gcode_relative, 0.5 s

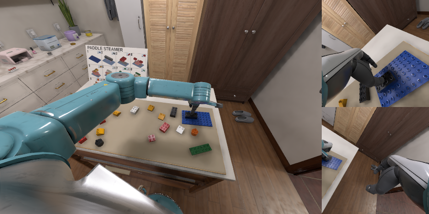R 473 -219 345, 0 0 -100, 100 0 0, 27, tips 15 18 124, 16 76 125, 6 44 74. L 584 64 53, 0 0 -100, -94 -34 0, 23, tips 15 -20 124, 15 -74 125, 6 -43 72. Base. Head 27 47. Camera 149 36 497, 61 31 -73, 45 -89 0

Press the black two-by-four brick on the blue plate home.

T1 G91 G1 X0.0 Y0.0 Z0.0 A0.0 B0.0 C0.0 S27.6
T2 G91 G1 X-2.1 Y0.4 Z-15.3 A0.3 B0.7 C0.2 S23.4
T2 M100 (middle) 0.0 -0.2 1.0
